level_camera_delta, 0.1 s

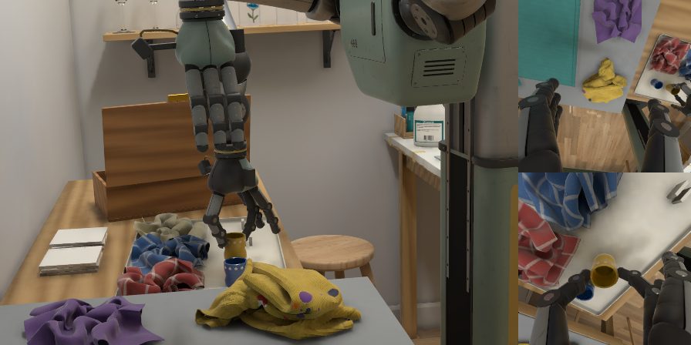R -66 437 1450, -1 100 -1, 73 1 68, 35, tips 0 -28 145, 23 86 141, 0 25 146, -23 84 143. L -74 180 1100, 1 100 0, -22 0 98, 126, tips 0 76 145, 23 -74 147, 0 -74 147, -23 -74 147. Base. Camera 511, -1 22 98, 100 5 0

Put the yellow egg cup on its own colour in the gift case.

R495462505500500500485t500510497i500495502m500485495r500496502 L500500500 B500500500
